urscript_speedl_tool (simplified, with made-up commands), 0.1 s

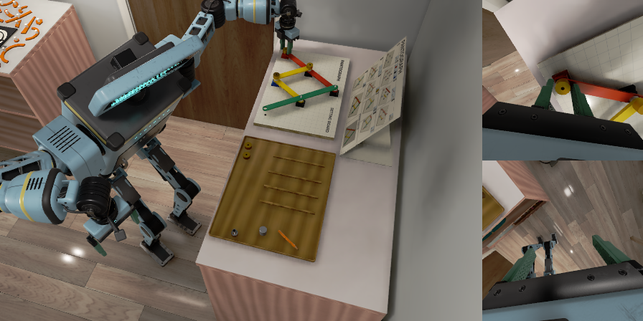R -374 1003 494, 0 100 0, -62 0 -78, 110. L 156 1179 1488, 0 100 0, 60 0 -80, 35. Base. Camera 1239, -3 80 59, 100 4 0

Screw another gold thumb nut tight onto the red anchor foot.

right: speedl(in_tool([0.000, 0.000, 0.000, 0.00, 0.00, 0.00]), a=5)
right: rq_move(0)
left: speedl(in_tool([0.000, 0.000, 0.000, 0.01, 0.00, -1.96]), a=5)
left: rq_move(174)
set_base([0.000, 0.000, 0.00])
